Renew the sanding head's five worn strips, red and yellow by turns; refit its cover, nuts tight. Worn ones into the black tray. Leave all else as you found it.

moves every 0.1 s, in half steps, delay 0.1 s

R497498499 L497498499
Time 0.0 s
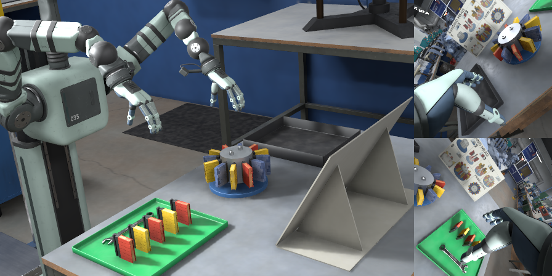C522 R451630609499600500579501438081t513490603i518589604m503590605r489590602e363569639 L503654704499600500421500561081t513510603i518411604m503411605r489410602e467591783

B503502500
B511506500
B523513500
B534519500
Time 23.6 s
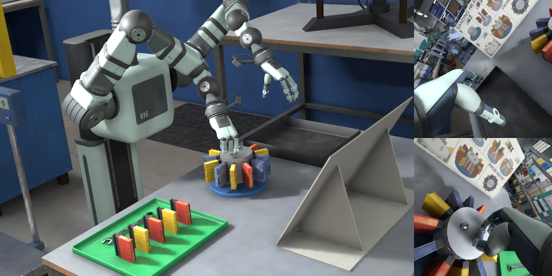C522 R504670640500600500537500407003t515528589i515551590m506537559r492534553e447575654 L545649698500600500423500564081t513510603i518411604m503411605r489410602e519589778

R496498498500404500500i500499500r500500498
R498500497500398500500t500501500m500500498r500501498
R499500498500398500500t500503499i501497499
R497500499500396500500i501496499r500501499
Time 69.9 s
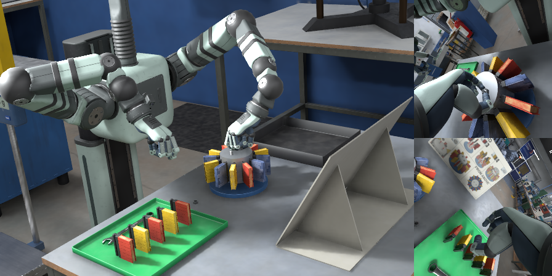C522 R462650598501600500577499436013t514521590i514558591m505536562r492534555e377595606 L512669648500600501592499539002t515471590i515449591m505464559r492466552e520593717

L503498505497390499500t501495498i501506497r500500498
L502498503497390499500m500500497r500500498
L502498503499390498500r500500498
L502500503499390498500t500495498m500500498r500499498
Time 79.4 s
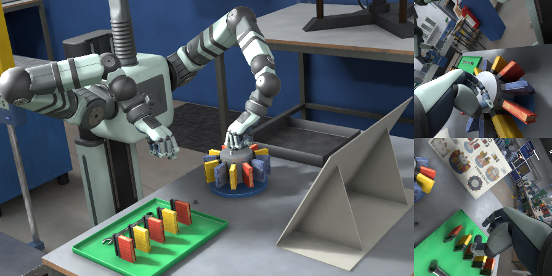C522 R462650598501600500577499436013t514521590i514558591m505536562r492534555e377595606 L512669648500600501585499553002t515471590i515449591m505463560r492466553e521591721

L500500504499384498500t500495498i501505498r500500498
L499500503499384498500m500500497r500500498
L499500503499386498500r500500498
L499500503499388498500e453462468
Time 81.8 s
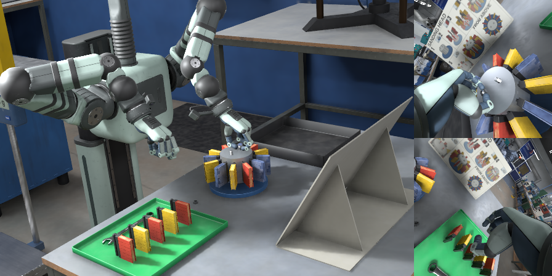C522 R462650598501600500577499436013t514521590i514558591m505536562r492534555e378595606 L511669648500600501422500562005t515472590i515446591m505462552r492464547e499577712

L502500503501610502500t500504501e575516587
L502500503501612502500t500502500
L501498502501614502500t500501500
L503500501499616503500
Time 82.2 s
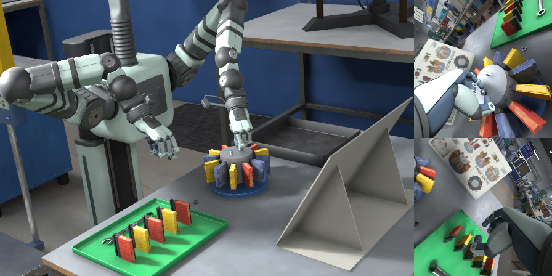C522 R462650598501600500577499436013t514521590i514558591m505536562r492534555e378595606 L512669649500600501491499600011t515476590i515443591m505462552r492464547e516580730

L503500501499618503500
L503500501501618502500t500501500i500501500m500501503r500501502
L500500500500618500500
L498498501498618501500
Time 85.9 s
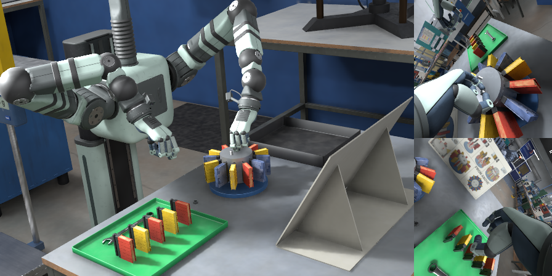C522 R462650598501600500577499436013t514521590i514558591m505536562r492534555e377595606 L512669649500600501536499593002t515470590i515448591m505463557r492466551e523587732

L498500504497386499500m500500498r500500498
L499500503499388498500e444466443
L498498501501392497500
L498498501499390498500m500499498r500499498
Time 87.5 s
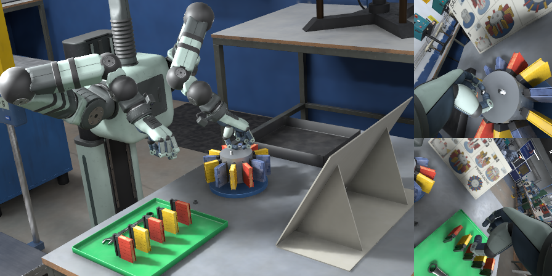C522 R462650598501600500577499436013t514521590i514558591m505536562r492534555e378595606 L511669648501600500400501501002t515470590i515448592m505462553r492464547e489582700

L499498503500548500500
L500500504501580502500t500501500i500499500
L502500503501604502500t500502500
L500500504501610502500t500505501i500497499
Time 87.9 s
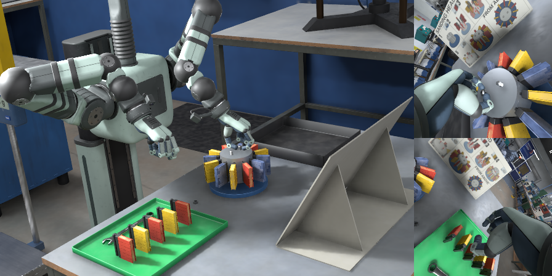C522 R462650598501600500577499436013t514521590i514558591m505536562r492534555e378595606 L511669648500600501410500545005t515471591i515446592m505462553r492464547e496579707

L500500504499610503500t499507501i499495500m500501503r500501503
L502500503499610503500t499505500i499496500m500501506r500502505e582520590
L504500502500610500500i500499500m500501506r500502505
L501500502500614500500m500500505r500501505
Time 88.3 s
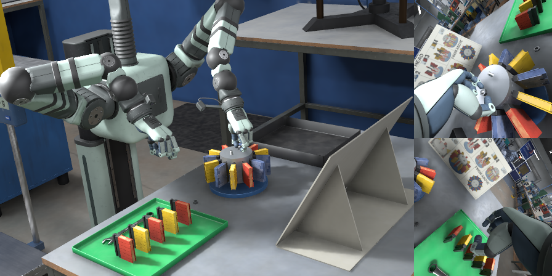C522 R462650598501600500577499436013t514521590i514558591m505536562r492534555e378595606 L512669649500600501471499596012t514478591i514442591m505463557r492466551e513579727

L501500502499618503500i500501500m500500504
L503498501499618503500
L503498501501618502500
L500498500501618502500r500500501
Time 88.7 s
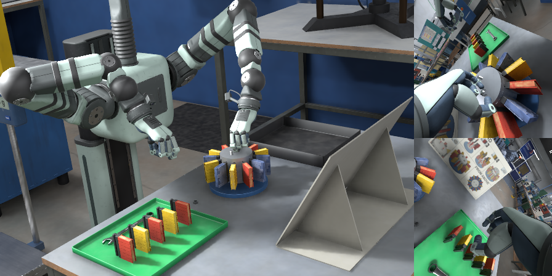C522 R462650598501600500577499436013t514521590i514558591m505536562r492534555e378595605 L512669649501600500554499584012t514478591i514443591m505464562r492466555e523587732

L500500500499618503500
L498500501501618502500
L498498501500618500500
L497498502500616500500
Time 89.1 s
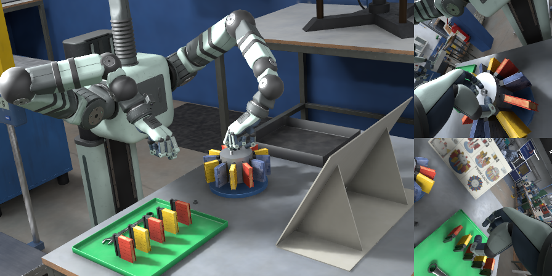C522 R462650598501600500577499436013t514521590i514558591m505536562r492534555e378595606 L512669648501600500599499512012t514478591i514443591m505464562r492467556e520593716

L498498504501616502500
L498500504503616501500
L498500504502616499500
L498498504500592500500e443514451
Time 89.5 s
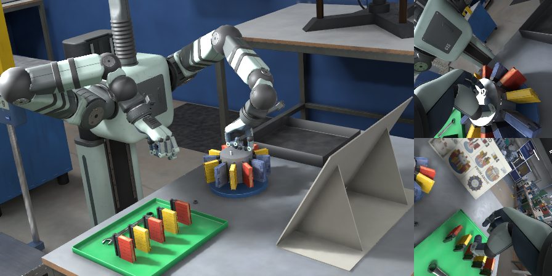C522 R462650598501600500577499436013t514521590i514558591m505536562r492534555e378595606 L512669648500600500573500432012t514478591i514443591m505464562r492467556e508600697

L498498504500560500500
L498498504500532500500
hold
hold
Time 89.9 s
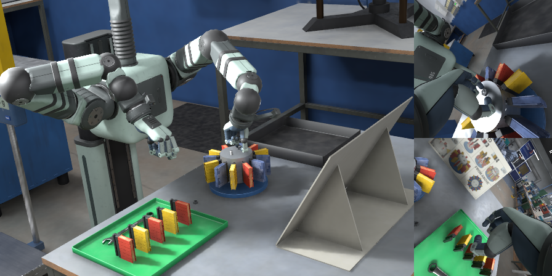C522 R462650598501600500577499436013t514521590i514558591m505536562r492534555e378595606 L512669648500600500540500408012t514478591i514443591m505464562r492467556e499601690

hold
L500500504500492500500t500499500
L502500503500488500500t500496500i500504501
L502500503500486500500t501495500
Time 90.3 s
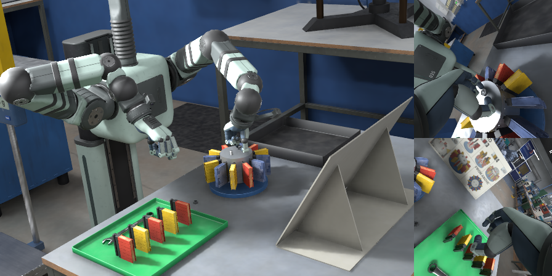C522 R462650598501600500577499436013t514521590i514558591m505536562r492534555e378595606 L512669648500600500543500410012t514478591i514444591m505464562r492467556e499601690

L502498503500486500500i501505500
L499498503500486500500i501506500
L499498503499484498500i500501499
L499500503499468498500t500498500i500500499
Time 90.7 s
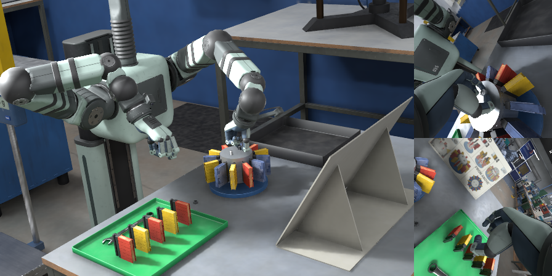C522 R462650598501600500577499436013t514521590i514558591m505536562r492534555e378595606 L512669648500600501552500415005t515473591i515448593m505464562r492467556e501601691

L501500502498446501500t500498500
L502500503498418501500t500497500
L502498503500394500500t500497500
L500498504500386500500t500496500
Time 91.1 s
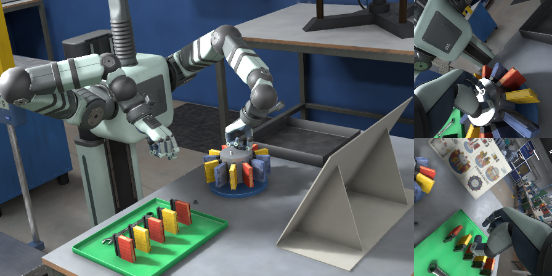C522 R462650598501600500577499436013t514521590i514558591m505536562r492534555e378595606 L513669648500600500586500449003t515471591i515447592m505464562r492467556e508600697

L499498503499384498500
L499498503499384498500t500501499i500502499
L499498503497384499500t500499497i501505498m500500499r500500498
L501498502497384499500t500496496i501507497m500500497e530480592
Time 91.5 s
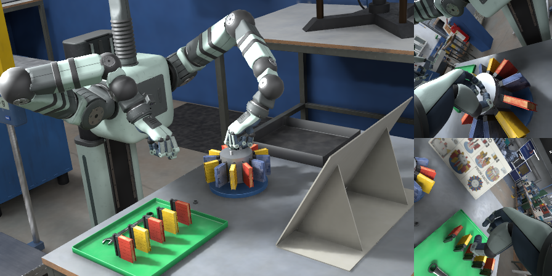C522 R462650598501600500577499436013t514521590i514558591m505536562r492534555e377595606 L512669649500600501594499533002t515470591i515447592m505464562r492467556e520593716

L501498502499384498500t500495497r500500497
L501498502499382498500t500495498m500500497
L503498501499382498500m500500497r500500498
L503498501499386498500r500500498e475468502
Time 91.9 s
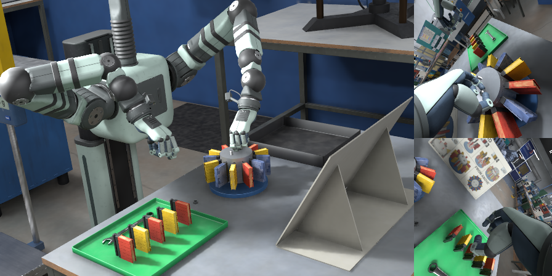C522 R462650598501600500577499436013t514521590i514558591m505536562r492534555e377595606 L512669649500600501535499594000t515469590i515449591m506463559r492466552e523588732

L503498501499388498500m500500497r500500498
L504498502498390497500r500500498
L502498503498390497500
L501498502499388498500m500500498r500499498
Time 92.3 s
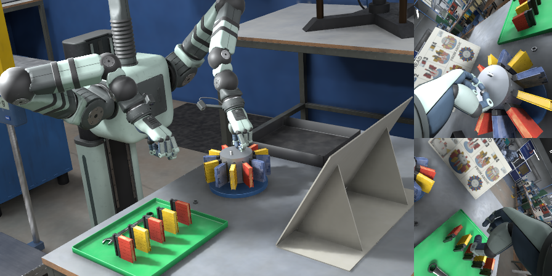C522 R462650598501600500577499436013t514521590i514558591m505536562r492534555e378595606 L511669649500600501456499590001t516469590i515449591m506463555r492466550e514579727

L503498501499386498500
L502496503499394498500
L502496503499410498500m500499499r500499499e446524430
L502498503499432498500
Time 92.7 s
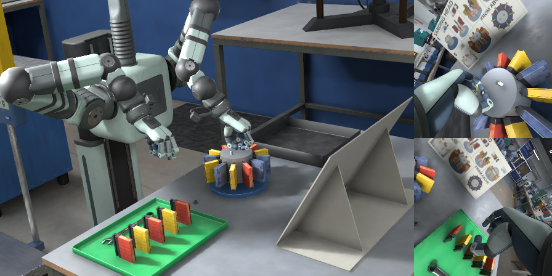C522 R462650598501600500577499436013t514521590i514558591m505536562r492534555e378595606 L511669648500600501405500532001t515469590i515449591m506463554r492465548e494577708

L500496504499450498500
L499496506500472500500t500494498i501505498r500499499
L500498504500490500500
hold
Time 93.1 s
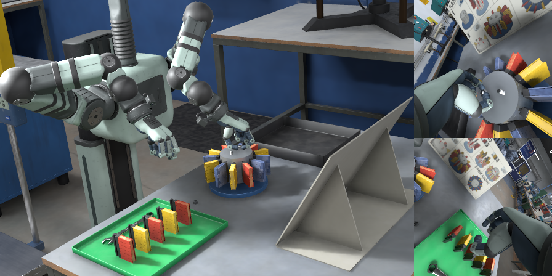C522 R462650598501600500577499436013t514521590i514558591m505536562r492534555e378595606 L511669648500600500400500501001t515469590i515449592m506462553r492464547e488581700

hold
L502498506
L502498506500506500500t500497499i500502499
L502498506500524500500t500501500i500499500
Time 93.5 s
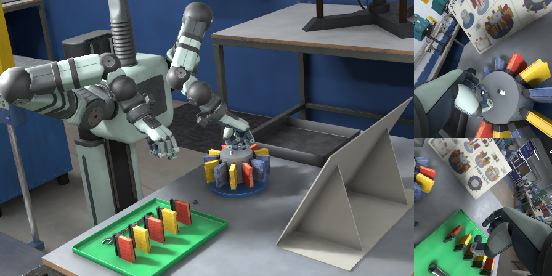C522 R462650598501600500577499436013t514521590i514558591m505536562r492534555e378595606 L511669648501600500400501501001t515469590i516449592m506462553r492464547e488581700

L502498506501548502500
L503500505501580502500i500499500
L503500505501606502500t499501500
L502500506501614502500t499501500i500498500
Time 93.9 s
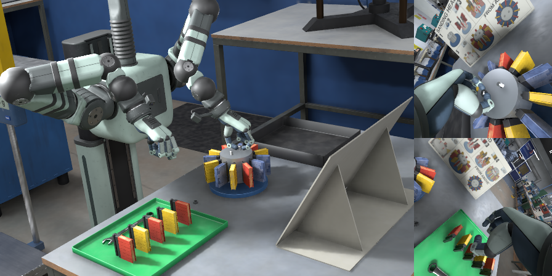C522 R462650598501600500577499436013t514521590i514558591m505536562r492534555e378595606 L512669648501600501410500543004t516472591i515448592m506462553r492464547e494578707

L502500506499612503500t498506500i499495500m500500501r500501501
L501502502499612503500t498507500i499495500m500501505r500501504e582518588
L500500500498614501500t499505500i499497500m500500505r500502505
L498498501498618501500t500502499m500500505r500502505
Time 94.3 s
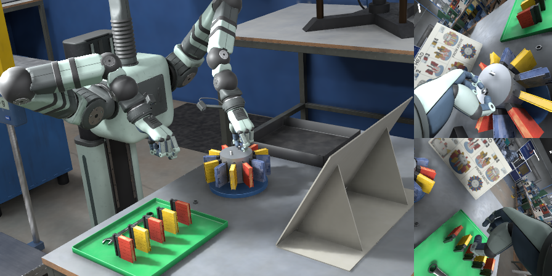C522 R462650598501600500577499436013t514521590i514558591m505536562r492534555e378595606 L512669649500600502470499595012t514478591i515444592m506463556r492465549e511578726

L498498501499618503500m500500505r500501504
L501498502499618503500r500500503
L503498501499620503500
L500498500499620503500r500500501
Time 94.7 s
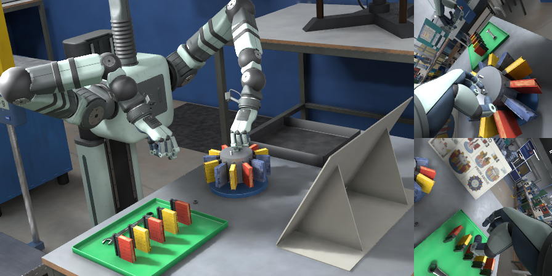C522 R462650598501600500577499436013t514521590i514558591m505536562r492534555e377595605 L513669649501600501554499584013t515478590i514443592m506463562r492466554e521586731

L497500499499618503500r500500501
L497500502499616503500
L497498502501616502500
L497498502500618500500
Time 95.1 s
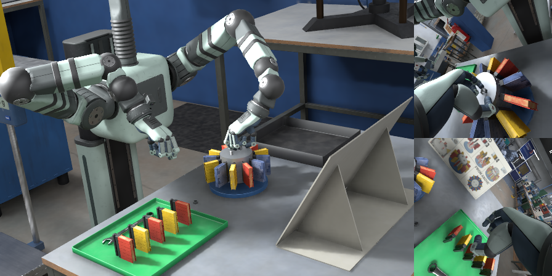C522 R462650598501600500577499436013t514521590i514558591m505536562r492534555e378595606 L513669648500600500599500512013t515478590i514443592m506463562r492466555e519593716

L497498502500618500500
L498498504501616502500
L498500504503614501500
L498500504502592499500
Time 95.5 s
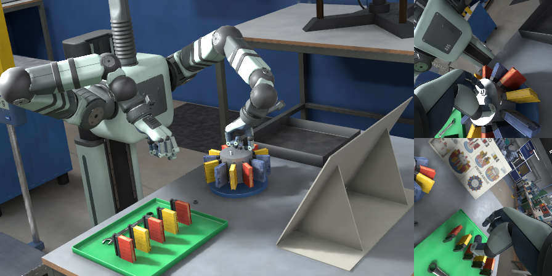C522 R462650598501600500577499436013t514521590i514558591m505536562r492534555e378595606 L512669648500600500573500432013t515478590i514443592m506463562r492466555e509600697

L498498504500560500500e461504473
L500498504500530500500
hold
L499500503500502500500
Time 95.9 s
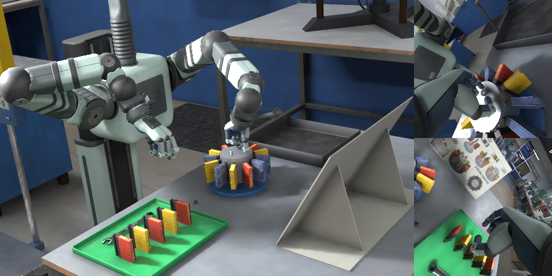C522 R462650598501600500577499436013t514521590i514558591m505536562r492534555e378595606 L512669648500600500540500409013t515478590i514443592m506463562r492466555e500602690

hold
hold
hold
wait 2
Le491496496
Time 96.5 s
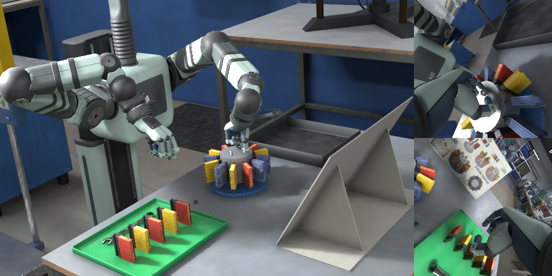C522 R462650598501600500577499436013t514521590i514558591m505536562r492534555e378595606 L512669648500600500540500408013t515478590i514443592m506463562r492466555e500602690

L499500503499496498500t500498501i500503500
L498498504499490498500t500495501i501505500
L498500504500484500500t500496500i501505500
L499500503500482500500t500497500i501505500
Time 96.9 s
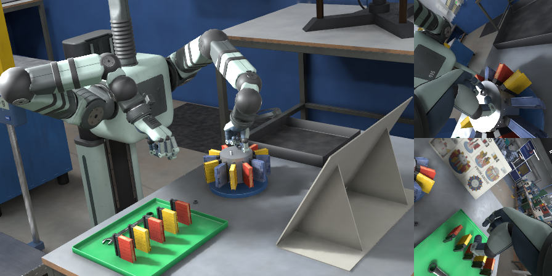C522 R462650598501600500577499436013t514521590i514558591m505536562r492534555e378595606 L512669648501600500543500410010t515476591i515445592m506463562r492466555e499601690

L499500503500482500500t500498500i500501500
L499498503500484500500
L499498503500480500500t500498500
L499500503498464501500t500498499i500500499
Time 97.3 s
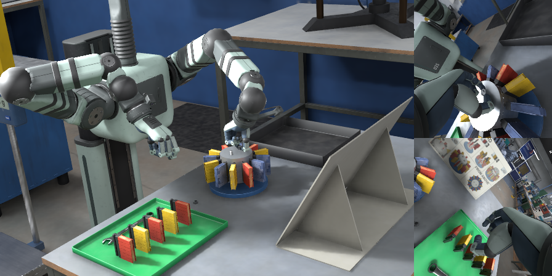C522 R462650598501600500577499436013t514521590i514558591m505536562r492534555e378595606 L512669648501600501555500416005t515473591i515447592m506463562r492466555e501601692

L499500503498440501500t500497499
L502498503499414498500t500497500
L503498505499394498500t500500499i500502499
L502498506500386500500t501498498i501505498m500500499r500500498
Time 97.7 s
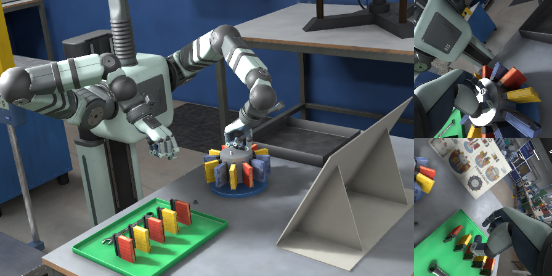C522 R462650598501600500577499436013t514521590i514558591m505536562r492534555e378595606 L512669648501600500585500447004t514471591i515447592m506463562r492466555e509599698

L499498506498386501500t501496497i501508497m500500497
L499496503497386499500r500500497
L501496502499384498500m500500497e540482596
L502498503499384498500t500496499m500500497r500500498
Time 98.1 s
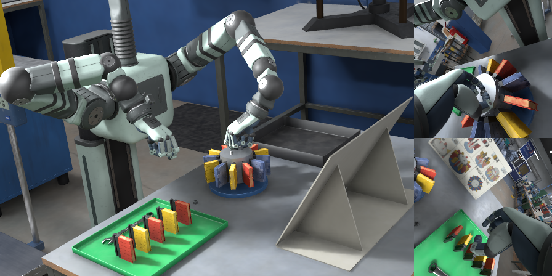C522 R462650598501600500577499436013t514521590i514558591m505536562r492534555e377595606 L512669649500600500596500529002t515471589i515449591m506463559r492466553e521593718

L502498503499386498500r500500498
L502498503499384498500m500500497r500500498
L499498503497384499500t501496498r500500498
L499498503497388499500
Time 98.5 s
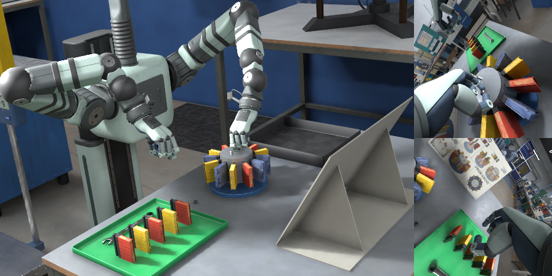C522 R462650598501600500577499436013t514521590i514558591m505536562r492534555e377595606 L512669649500600501540499592002t514470590i515449591m506463556r492466551e524588733

L499498503499390498500m500500498r500500498e454462461
L498498504501390497500
L497498502499388498500
L498498501499386498500m500499499r500499499
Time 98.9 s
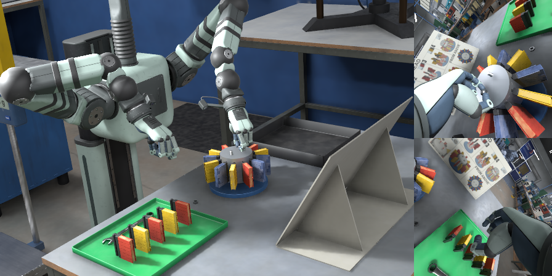C522 R462650598501600500577499436013t514521590i514558591m505536562r492534555e378595606 L512669649500600501459499591002t515470590i515449591m506463554r492466549e514580727

L498498501499388498500
L498498501499400498500t501494498i501506498
L498498501499416498500
L498498504497438499500r500499499
